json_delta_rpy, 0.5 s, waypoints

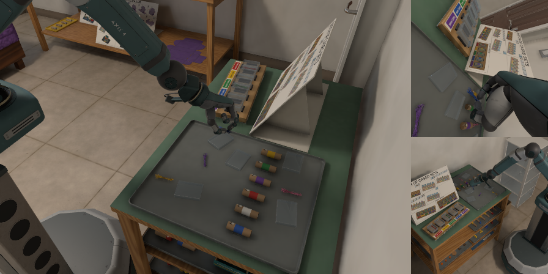R 325 -585 98, -26 -49 -83, 88 -47 0, 1, tips 18 34 107, 19 57 108, 7 44 65. Base. Camera -308 -801 694, 67 31 -68, 42 -91 0

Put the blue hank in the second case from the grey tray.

{"arm": {"position": {"x": 150.2, "y": 31.8, "z": -0.8}, "rotation": {"roll": -7.7, "pitch": 5.8, "yaw": 19.4}, "grip": 0.00, "thumb": {"thumb_x": 1.0, "thumb_y": 7.0, "thumb_z": -3.0}, "index": {"index_x": 1.0, "index_y": -6.0, "index_z": -4.0}, "middle": {"middle_x": 0.0, "middle_y": 1.0, "middle_z": -1.7}}, "base": {"forward": -0.2, "left": 0.0, "turn_left": 0.0}}
